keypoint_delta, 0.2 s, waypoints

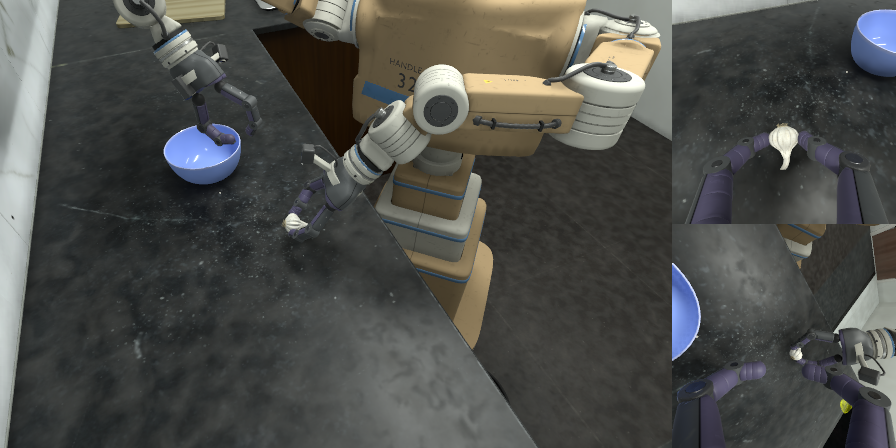R -161 407 575, 49 85 -20, 78 -53 -33, 36, tips 0 -27 130, 0 26 131. L -78 513 484, -68 73 -3, -7 -2 100, 29, tips 0 23 146, 0 -23 146. Camera 1401, -1 73 68, 100 2 0

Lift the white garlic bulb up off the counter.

R501500500496502501503497498t500499499i500500500 L494506501501499484499499512t500494499i500508498
